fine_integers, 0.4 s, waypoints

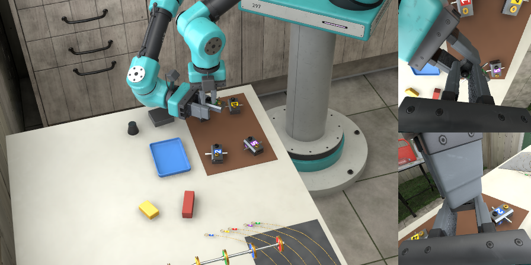R 788 -18 862, -1 100 0, 100 1 -1, 30. L 788 -18 903, 0 0 -100, -54 84 0, 17. Camera 1988 660 2051, -63 -37 -68, -47 88 -5
78779,-1769,86190,-12055,-12121,-11925,2960,78785,-1771,90281,-8791,30136,-20,1682

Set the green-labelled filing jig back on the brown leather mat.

78766,-1759,86245,-12037,-12129,-11938,0,78783,-1774,90776,-8795,30151,-29,2565
